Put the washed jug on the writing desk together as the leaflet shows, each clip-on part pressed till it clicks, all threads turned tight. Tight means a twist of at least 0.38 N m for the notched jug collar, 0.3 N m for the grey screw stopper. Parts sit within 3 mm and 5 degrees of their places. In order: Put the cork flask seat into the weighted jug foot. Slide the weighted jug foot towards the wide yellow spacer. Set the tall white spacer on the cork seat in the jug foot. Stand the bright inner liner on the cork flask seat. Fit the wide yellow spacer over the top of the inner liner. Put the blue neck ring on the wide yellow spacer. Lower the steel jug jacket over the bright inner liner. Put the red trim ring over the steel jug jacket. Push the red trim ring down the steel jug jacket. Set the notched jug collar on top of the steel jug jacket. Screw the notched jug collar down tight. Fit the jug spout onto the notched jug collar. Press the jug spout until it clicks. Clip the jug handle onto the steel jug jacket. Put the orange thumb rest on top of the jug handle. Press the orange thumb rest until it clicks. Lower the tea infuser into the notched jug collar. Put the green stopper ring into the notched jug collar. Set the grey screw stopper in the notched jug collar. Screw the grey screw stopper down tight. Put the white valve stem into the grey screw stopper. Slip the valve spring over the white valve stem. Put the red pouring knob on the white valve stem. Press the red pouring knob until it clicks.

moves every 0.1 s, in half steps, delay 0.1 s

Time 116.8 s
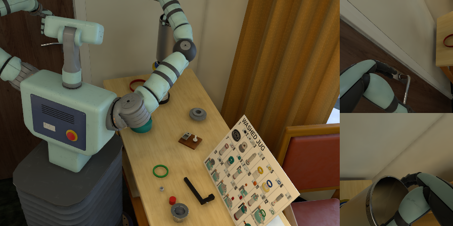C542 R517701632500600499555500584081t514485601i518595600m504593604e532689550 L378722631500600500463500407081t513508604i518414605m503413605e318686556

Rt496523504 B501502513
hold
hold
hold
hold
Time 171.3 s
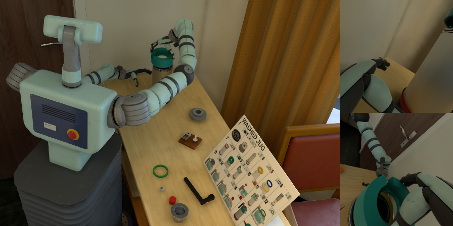C542 R514752637500600500410500543081t513479598i518596599m504597602e535725558 L494800647585531456454500411081t513531589i518390590m503389591e401776589

L497496496
hold
hold
L497496496
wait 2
R497482496
R499470496500502500500
R507474493500508500500
R516484487500514500500
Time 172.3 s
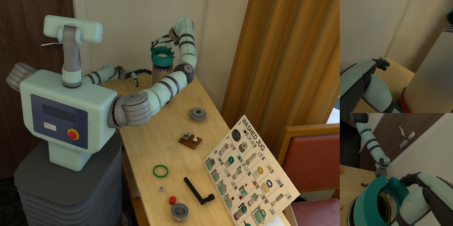C542 R514749637500600500410500543081t513479598i518596599m504597602e535723558 L494800647585531456454500411081t513531589i518390590m503389591e401776588

R528488478500524500500
R541486469500532500500 L499496496
R548486466500534500500
R552486465500536500500
R554486465500536500500
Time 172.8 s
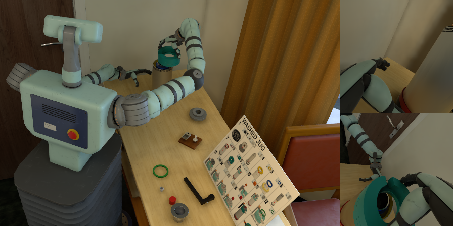C542 R524746631500600500423500564081t513479598i518596599m504597602e546724549 L495800647585531456454500411081t513531589i518390590m503389591e401776588

R556486464500536500500
R560484464500536500500
R562484463500536500500
R566482460498538500500
R569482458498536500500
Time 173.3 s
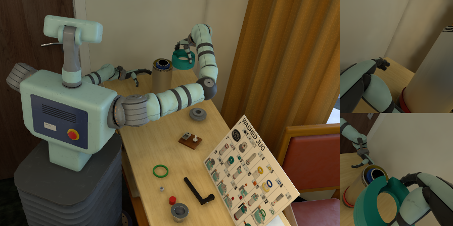C542 R543742620500600501453500588081t513479598i518596599m504597602e558721530 L495800647585531456454500411081t513531589i518390590m503389591e401776588

R573480457500536498500
R575480456500536498500
R573482457500534500500
R566484460500530500500
R549486472500522498500
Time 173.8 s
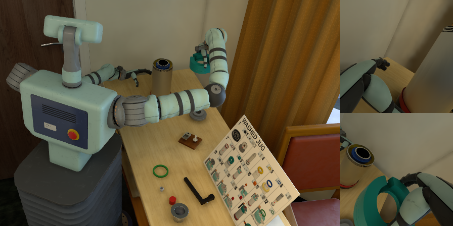C542 R562739610500600500483500599081t513479598i518596599m504597602e562717518 L495800647585531456454500411081t513531589i518390590m503389591e401776588

R529490482500514498500
R510494490500508500500
hold
hold
hold
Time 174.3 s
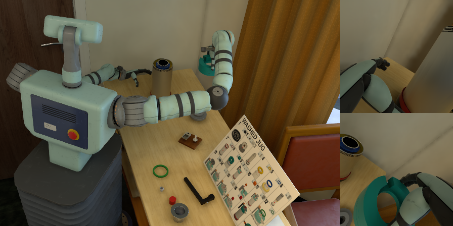C542 R570737606500600500495500600081t513479598i518596599m504597602e563716513 L495800647585531456454500411081t513531589i518390590m503389591e401776589

R498496498
L497494496t500498501
L498490498t500497502i500502502m500501501
L500482498503502504500t500499502m500502502
L502472498506504511500t500499501i500501501m500501501
L504460497510504518500t500496503i500503502m500502501
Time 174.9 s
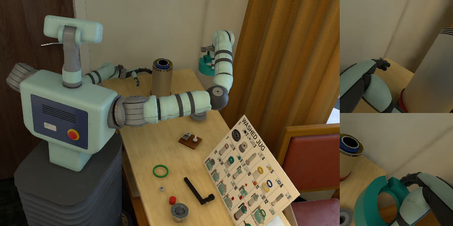C542 R570737606500600500495500600081t513479598i518596599m504597602e563716513 L495798647583533456453500412081t513529591i517392591m503391592e401776589

L507446496513506526500t501500500i500501500m500501500
L509438496516506529500t500498502i500503502m500502501
L509436496518506529500t500501500i500500501
L509434494518504531500t500499501i500500501
L511432494518504531500t500501499m500500501
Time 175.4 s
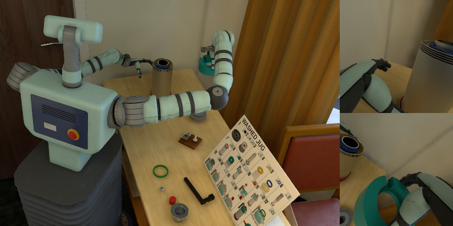C542 R570737606500600500495500600081t513479598i518596599m504597602e563716513 L498784646569559459449500414081t513527593i517394593m503393593e397768598

L513434493518504529500
L514434489520502529500
L514436487520500531500
L516438487518500531500
L521442484518498531500
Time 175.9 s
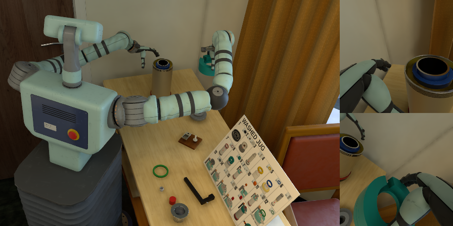C542 R570737606500600500495500600081t513479598i518596599m504597602e563716513 L501768645547583471447500415081t513528592i517394593m503392594e402752605

L525446481518496531500
L530452476518496531500
L533458473518496531500
L537470472518496529500
L539482472518494529500
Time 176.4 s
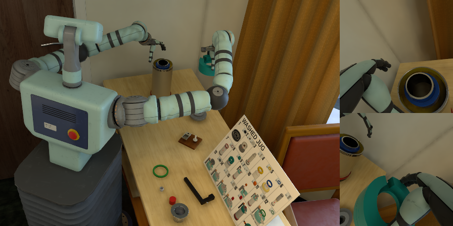C542 R570737606500600500495500600081t513479598i518596599m504597602e563716513 L510756640521597488450500413081t513528592i517394593m503392594e417734603

L532494477516494527500
L521504484513496522500
L508520490509498513500
L499536494e514508489
L495544497e502510500
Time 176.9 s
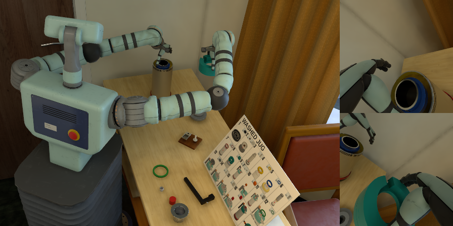C542 R570737606500600500495500600081t513479598i518596599m504597602e563716514 L516759636501600499454500411081t513528592i517394593m504392594e434725592

L494540499500500500500e502510498
L493526497
hold
L497498496
hold
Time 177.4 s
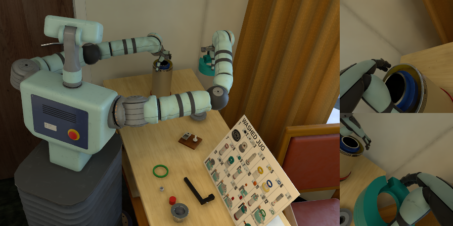C542 R570737606500600500495500600081t513479598i518596599m504597602e563716513 L516767636501600499454500411081t513528592i517394593m504392594e433728592

hold
Ri500483505m500490502 L493496497t500496503i500506504m500505504
L493496495502498500500
Li500506504m500506504
L493496497t500498502i500505504m500506504
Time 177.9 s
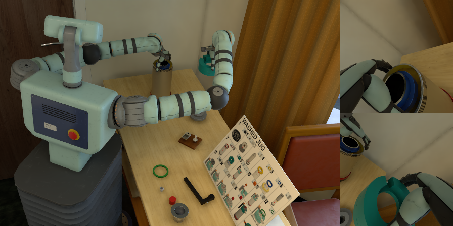C542 R570737606500600500495500600081t513479598i518596600m504597602e563716514 L516767636501600500455500411081t513525594i517398596m504397597e433728592

Lt500498501i500504503m500506503
Lt500498501i500505503m500505503
Lt500497502i501506504m500505503
Lt500496503i501501501m500504503
Lt500496503m500505503
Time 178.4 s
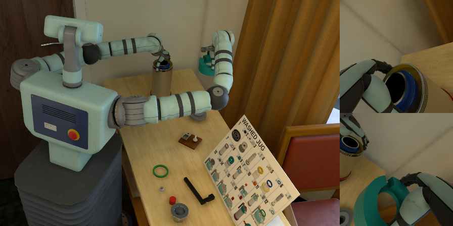C542 R570737606500600500495500600081t513479598i518596600m504597602e563716514 L516767636501600500455501411081t513521597i518403600m504405602e433728592

Lt500501499i500502500m500505502
Li500502500m500505502
Lt500493503i500513505m500502500
L495500497498500502500t499491504i500512505
Li500510504m500500499
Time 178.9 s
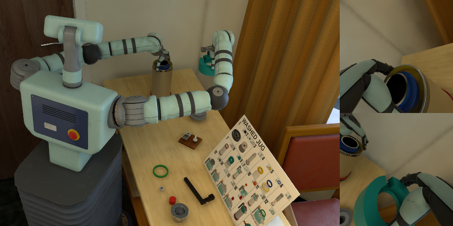C542 R570737606500600500495500600081t513479598i518596600m504597602e563716514 L516766636501600501455501411081t513521598i518405602m504409604e433728592

hold
Lm500501500
L495508495m500502501
L495514495t501494502
L495518497
L495522497
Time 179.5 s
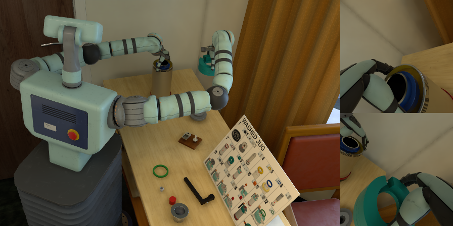C542 R570737606500600500495500600081t513479598i518596600m504597602e563716514 L516767636501600501455501411081t512518599i518404601m504408604e433728592

L495526497t500495502i500512505
L495526497t500494502i499514505
L496526499t500496502i500514506
L496524499
hold
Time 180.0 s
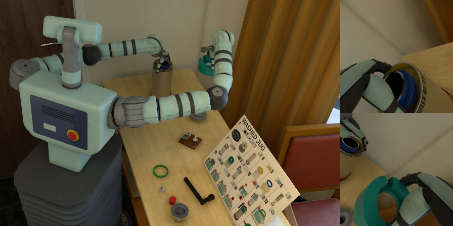C542 R570737606500600500495500600081t513479598i518596600m504597602e563716514 L516768636501600501455502411081t513518599i518401599m504407604e434729592

L495522497
hold
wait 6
Rt499508503m498490502
hold
hold
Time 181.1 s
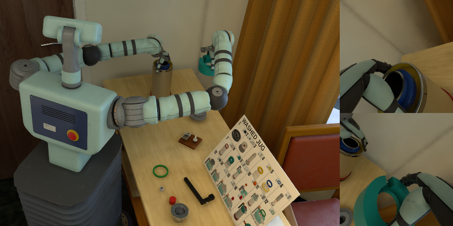C542 R570737605500600500495500600081t513479598i518596600m504597602e563716514 L516769636501600501455501411081t513520598i518400599m504407604e434729591

L495524497
L495528497
L496528499
hold
hold
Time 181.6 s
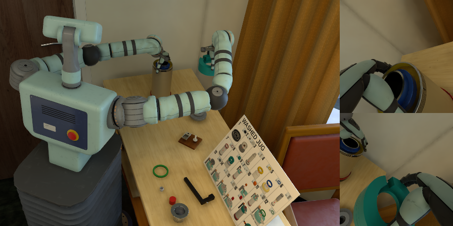C542 R570737605500600500495500600081t514479598i518596599m504597602e563716514 L516769636501600501455501411081t513520598i518399599m504407604e434729591

hold
L495514497t499495502i499512505m500502500
L495504497t500498501i500504502m500501500
L495504497t500501500i500499500m500499500
Lt500502499i500499499m500498499
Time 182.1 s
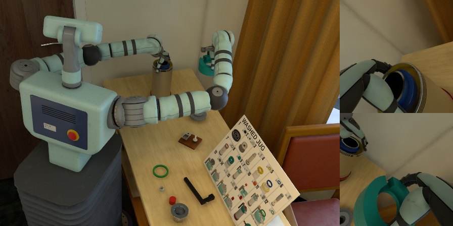C542 R570737606500600500495500600081t514479598i518596599m504597602e563716514 L516769636501600501455501411081t513521598i518399598m504407604e433729592

Lt500502499i500498499m500498499
R496496499 L495504497t499502498i500498498m500497498
R491498504500494498500 Lt497504496i500496496m500493495
R481500508500486498500 L496498499t497509491i500492491m500488491
R468504515500480500500t497509503m500490502 L496482499t499509489i500490487m500486490
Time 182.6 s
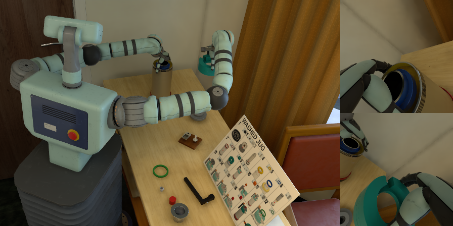C542 R569737606501600500493500600081t514479598i518596599m504597602e563716514 L516769636500600500455500411081t513525596i518395596m504403601e434729592

R459506520500476500500 L493466497i500494491
R459504518500476500500 L493460497t501502497i500499498m500495496
R464502513500478500500 L493464497499502496500t501500500i500502503e497478505
R468502513500474500500 L484478501496502491500t501500501
R466502515500470502500 L473494507491502485500
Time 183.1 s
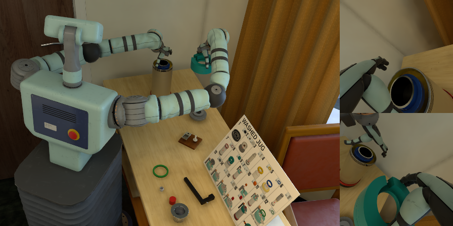C542 R560739611501600500473500596081t513479598i518596599m504597602e562718520 L516762636501600500454500411081t512531588i518388588m504389591e433725593

R461504520500466502500 L459506518487502478500i500501501
R456504523500464500500 L448512525484504473500
R448506527500464500500 L442514526484504469500
R443506530500464500500 L442518526483504467500
R433508534500464500500 L446524527481502467500
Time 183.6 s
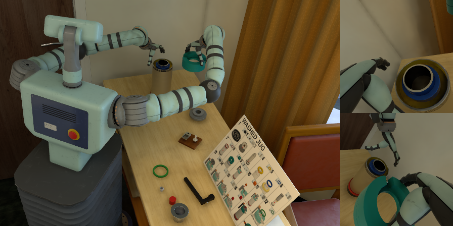C542 R548741618500600500440500580081t513479598i518596599m504597602e556722534 L504764642526596487452501412081t513531589i518390590m504389591e408737607

R422510540500468500500 L450530526482502469500
R414514548500476498500 L458538523482502469500
R410514551500482498500 L465546521482502469500
R419514543500492500500e458500553 L473552516481500467500
R431514534500502500500 L478556511481500467500
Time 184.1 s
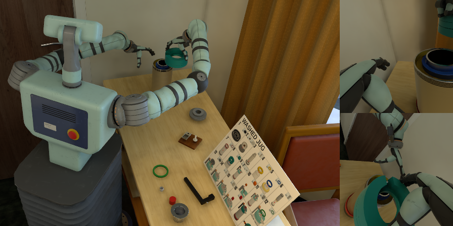C542 R528745629500600499423501564081t513479598i518596599m504597602e547723547 L495773648550582472450501413081t513531589i518390590m504389591e395750608

R450510524502512500500 L484558503482500469500
R465510517502516500500 L490560500482498469500
R481514508502512502500t499508503m498489502 L491562498482496469500
R494518499 L491562496482496469500
R500510498500502500500 L495558493484498471500
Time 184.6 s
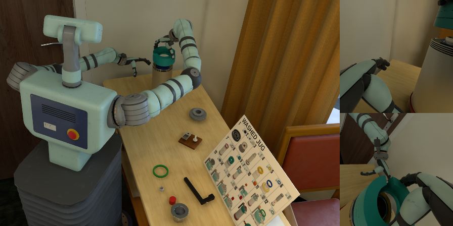C542 R516750636500600500429500570081t513479598i518596599m504597602e543726552 L491791649574554459452500412081t513531589i518390590m504389591e391769598

R500500498 L498554490486498472500
L504542489487496476500
R497496496 L509526486490496482500
L517514484496498491500
L521508484
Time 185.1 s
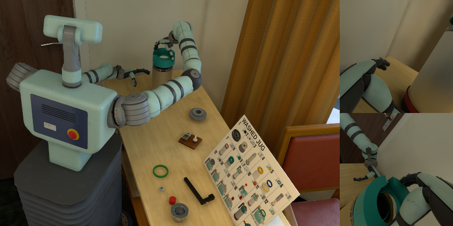C542 R516751636500600500429501570081t514479598i518596599m504597602e543726552 L492802648584532456454500411081t513531589i518390590m504389591e398775591

L514502487500500500500
hold
hold
L498496498
hold
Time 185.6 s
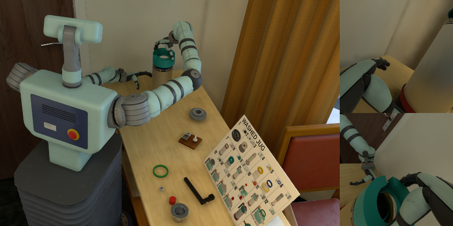C542 R516751636500600500429500570081t514479598i518596599m504597602e543726552 L496803646584531456454500411081t513531589i518390590m504389591e401775590

hold
Rt497509503m500490502
L497494496
R497498496
R495504497498500502500
R495506497496500503500
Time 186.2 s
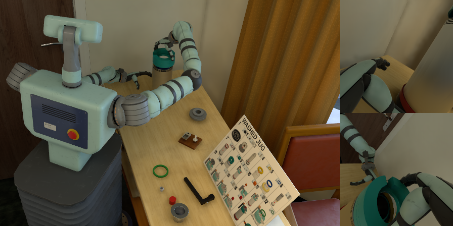C542 R516752636500600500429500570081t513479598i518596599m504597602e543726552 L496803646584531456454500411081t513531589i518390590m504389591e401775590

R495506497496500503500
R497508496
R498508498
R498508498
R497504496
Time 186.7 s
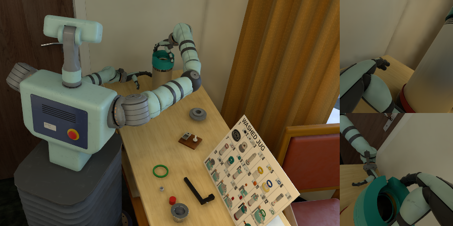C542 R515755636498600497429500570081t513479598i518596599m504597602e542728552 L496803646584531456454500411081t513531589i518390590m504389591e401775590

R497500496
hold
hold
hold
R499496494504500499500
R498496492506500501500
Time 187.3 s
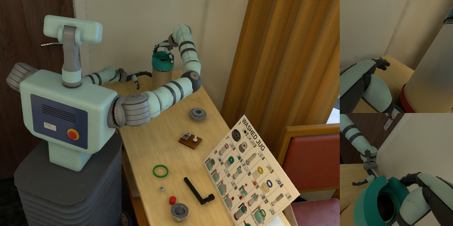C542 R515756636498600498429500570081t513479598i518596599m504597602e543728551 L496803646584531456454500411081t513531589i518390590m504389591e401775590

R499496494504500501500
hold
R497500496
R498502498
R498500500498500498500
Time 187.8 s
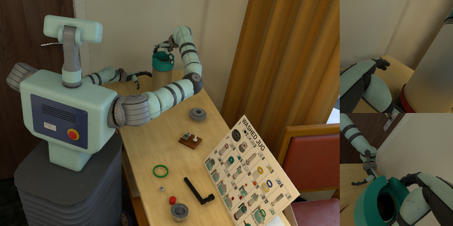C542 R515756635498600501429498570081t512479598i518596599m504597602e544729550 L496803646584531456454500411081t513531589i518390590m504389591e401775590

R496500501496500499500
hold
R498498500500500500500
hold
Rt499508503m498489502
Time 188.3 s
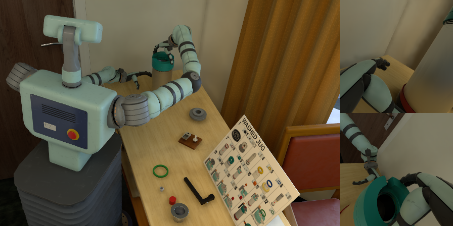C542 R515756636499600498429501570081t513479598i518596600m504597602e543728552 L496803646584531456454500411081t513531589i518390590m504389591e401775590

hold
R498500498502504500500
R498504498504516499500
R500504498504552499500
R500506500502586500500
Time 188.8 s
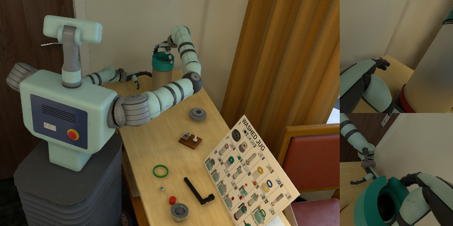C542 R515756636500600499443501582081t513479598i518596600m504597602e545728549 L496803646584531456454500411081t513531589i518390590m504389591e401775590

R500506500502600500500
R500506500502602502500
R500506500502604502500
R500504500500604500500
R500506500500602500500
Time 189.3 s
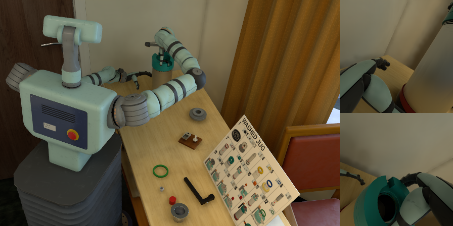C542 R515757636499600499535501594081t512479598i518596600m504597602e545719550 L496803646584531456454500411081t513531589i518390590m504389591e402775590

R500506498502604500500
R502506498502604498500
R502506498500604498500
R500506498500604498500
R500504498500596498500t500508503
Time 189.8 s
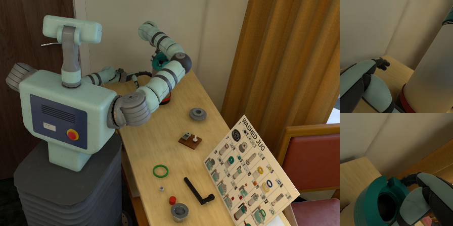C542 R516757636498600500595502532081t512479598i518596600m504597602e531712560 L496803646584531456454500411081t513531589i518390590m504389591e402775590

R500504498500560498500
hold
R499504496500504498500
hold
hold
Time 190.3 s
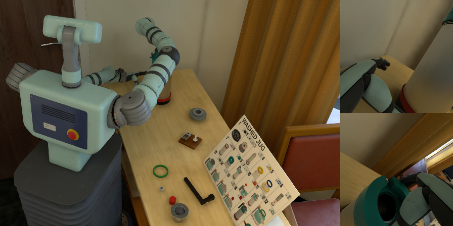C542 R516757636499600501600501496081t513479598i518596600m503597602e519709567 L496803646584531456454500411081t513531589i518390590m504389591e402775590

R498502498t498507503i500488504m499492501
R498498498500498498500t500502501i500496502m500497501
R498500498500490498500t500499500i500501500m500501500
R495500497499474496500t500499499i500501499m500501499
R495500497499442496500t501498498i501501499m500501499
R497500496498412498500t501497498i501501499m500502498
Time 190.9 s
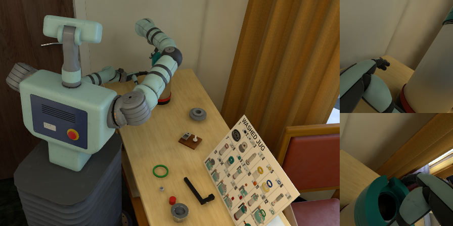C542 R516757636500600500598500520081t514477597i517600598m503599600e525710564 L496803646584531456454500411081t513531589i518390590m504389591e401775590

R497498496500398500500t497495495i501504496m500506494
R497498496500396502500t497494494i501506495m500508493
R499496496500394500500t499497496m500506495
R499496496500394500500t501500500i500503499
R499498496498396502500
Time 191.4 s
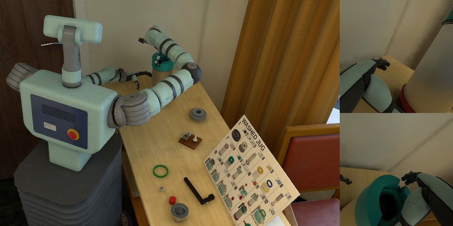C542 R515757636501600499546500589081t512471591i518606593m503607594e542718553 L496803646584531456454500411081t513531589i518390590m504389591e401775590

R499498496498396502500
R500498498500396502500
R500498498500396502500m500500501
R500498498498396502500
R500496498498396502500
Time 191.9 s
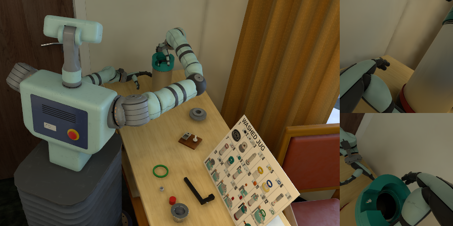C542 R516757635501600499442501581081t513472592i518606593m503607594e545728549 L496803646584531456454500411081t513531589i518390590m504389591e401775590

R498496498500396500500
R498498498502402500500
R495496497500440500500
R495496495500480498500
hold
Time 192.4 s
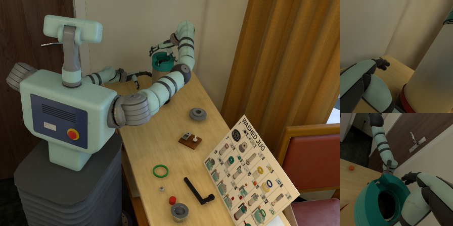C542 R515757636500600500404500528081t513472592i518606593m503607595e532726561 L496803646584531456454500411081t513531589i518390590m504389591e401775590

hold
hold
hold
R498498498500502500500t500505503i500493505m500494504
R498500498500506500500
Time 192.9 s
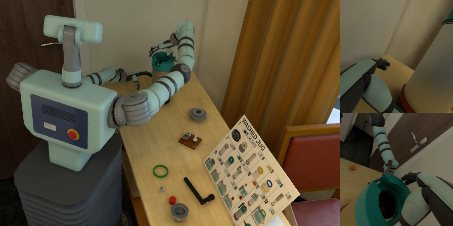C542 R516757636501600500404501528081t513472593i518606594m503607595e532726561 L496803646584531456454500411081t513531589i518390590m504389591e401775590

R497500496500510500500i500492505m500494504
R497498495500512500500t500499499i500493504m500494503
R497500496500510502500t500498499i500498501m500494504
R500504498500510502500m500495503
R500506498500532500500t501499499m500495503
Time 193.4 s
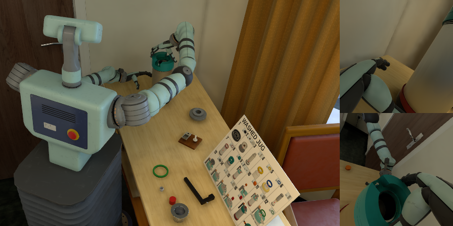C542 R515758636500600500407500537081t512473593i519600598m503597601e535728559 L496803646584531456454500411081t513531589i518390590m504389591e401775590

R500504498500570498500t501505503i499493503m500499500
R501502496500596498500t501509505i499490504m500499499
R501504496502604500500t501505503i499493503m500500499
R498506498502604500500t500501500m500498500
R496506499502602502500i499491505m500496501
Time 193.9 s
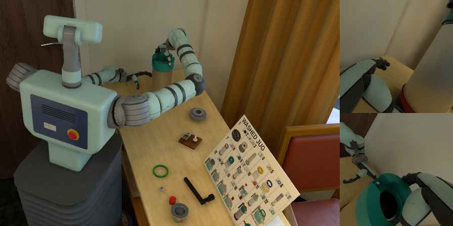C542 R515759636501600499466501594081t512477596i519601597m503599600e547727547 L496803646584531456454500411081t513531589i518390590m504389591e401775590

R496506499502604502500
R498506500500604500500
R498506500500604500500t503499499i499488505m500497501
R498508500502606498500
R500506500500604498500
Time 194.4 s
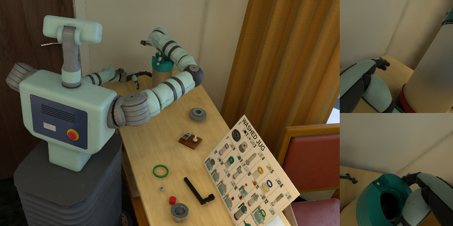C542 R515759636499600500560501580081t510476595i519601598m503598601e541718553 L496803646584531456454500411081t513531589i518390590m504389591e402775590

R500506498500604498500t504499500m500496501
R500506498500604498500
R500506498500604498500
R498506498499582496500
R496504501499540496500
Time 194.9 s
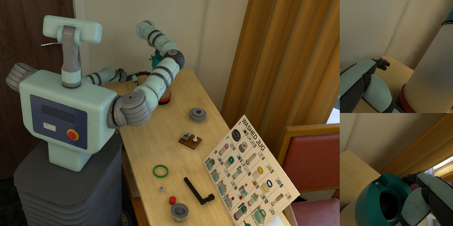C542 R516759636499600500600501506081t513475595i518600598m503597601e524711565 L496803646584531456454500411081t513531589i518390590m504389591e402775590

hold
hold
R499506496
Rt501500499m501498500
hold
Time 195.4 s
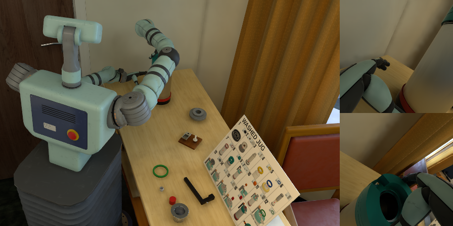C542 R516759636500600501600500496081t513475595i518599598m503597601e519710567 L496803646584531456454500411081t513531589i518390590m504389591e402775590

hold
R496502499t501503502i499493503m501500500
R496498499498498500500t501502502i500497501
R496494499498488500500t500500501i500501500m500501500
R496490499500474498500t500499499i500502499m499501499
R495492497500442498500t500497497i501502498m499502498
